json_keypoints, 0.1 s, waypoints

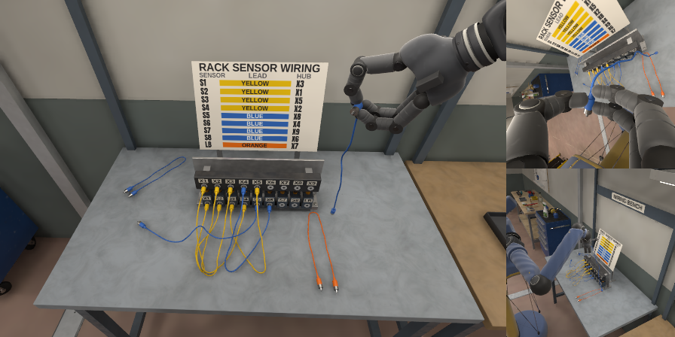R 620 -470 563, 40 56 -73, -31 -67 -68, 5, tips 0 -15 158, 15 11 160, -15 13 160. Base. Camera 157 -264 853, 72 -1 -70, -2 -100 0
{"arm": {"points": [571.8, -536.8, 650.6, 623.6, -461.8, 571.6, 616.1, -478.2, 554.9], "thumb": [0.0, -15.2, 157.8], "index": [15.2, 10.8, 159.6], "middle": [-15.2, 13.1, 160.1]}, "base": [0.0, 0.0, 0.000]}

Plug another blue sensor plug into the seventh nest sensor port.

{"arm": {"points": [571.5, -536.0, 650.1, 622.7, -462.9, 569.3, 616.6, -476.3, 555.8], "thumb": [0.0, -2.8, 150.2], "index": [15.2, -0.3, 153.4], "middle": [-15.2, 1.0, 153.8]}, "base": [0.0, 0.0, 0.001]}
